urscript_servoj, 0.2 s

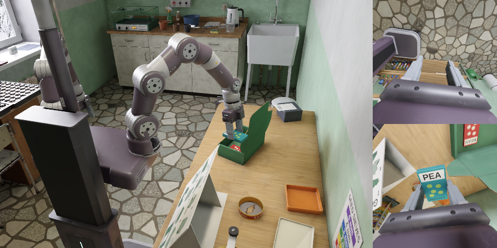R joints 44 17 29 95 -14 38 80, 323 -486 245, -7 -14 -99, 93 -38 -1, 57. L joints 29 23 31 102 19 26 -138, 382 329 170, 5 -13 -99, 100 -3 5, 59. Torso joints 789. Base. Camera -728 -649 947, 80 29 -52, 32 -95 -5
servoj([0.7602, 0.2900, 0.5021, 1.6517, -0.2519, 0.6634, 1.3956]) # right
rq_move(100) # right
servoj([0.5030, 0.4056, 0.5329, 1.7827, 0.3247, 0.4612, -2.4025]) # left
rq_move(96) # left
set_torso([0.789])
set_base([0.000, 0.000, 0.0000])

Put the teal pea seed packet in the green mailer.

servoj([0.6223, 0.3187, 0.5063, 1.6223, -0.2455, 0.6797, 1.5453]) # right
rq_move(110) # right
servoj([0.5039, 0.4053, 0.5332, 1.7827, 0.3264, 0.4620, -2.4050]) # left
set_base([0.000, 0.000, -0.0001])
